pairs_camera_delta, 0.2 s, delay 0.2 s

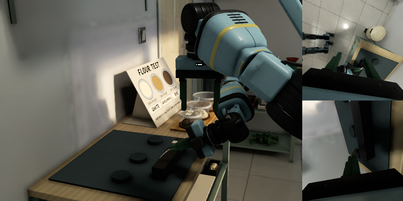R 75 153 1083, -83 35 44, 43 90 10, 0. L 119 13 814, 3 96 28, -97 -4 22, 66. Base. Camera 1370, -3 -96 -28

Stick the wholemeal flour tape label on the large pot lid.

R: position x=+0 y=-3 z=-1 rotation rx=+0.0 ry=+0.0 rz=+0.0 | L: position x=+0 y=+0 z=+0 | base forward=+0 left=+0 turn_left=+0.0
